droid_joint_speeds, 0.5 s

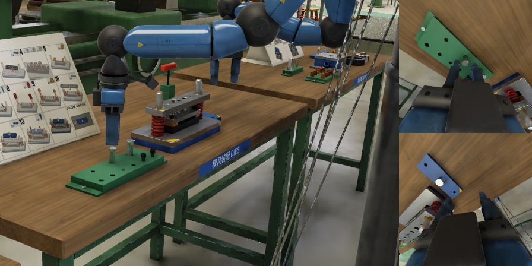R joints 4 -7 111 0 -105 46, 387 -236 130, -1 0 -100, -77 -64 1, 65. L joints 10 27 59 0 -86 3, 583 304 85, 0 0 -100, 23 -97 0, 30. Torso joints 830. Base. Camera 204 1577 529, 13 -94 -30, -99 -16 7

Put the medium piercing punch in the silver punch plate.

[0.00, 0.00, 0.00, 0.00, 0.00, 0.00, 0.31, 0.00, 0.03, -0.16, 0.00, 0.13, 0.00, 0.68, 0.000, 0.000, 0.000, 0.000]
